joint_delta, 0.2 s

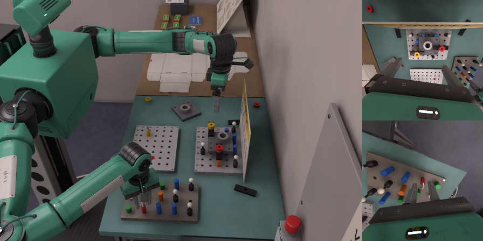R joints 78 64 -78 123 -94 93 -72, 474 -300 928, 0 0 -100, -77 -64 0, 28. L joints 88 16 -63 78 82 -116 59, 651 67 1098, 0 0 -100, 0 -100 0, 110. Torso joints 595. Camera 790 -939 1886, -20 72 -66, 97 24 -3

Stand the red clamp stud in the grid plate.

R478501490500476480499500
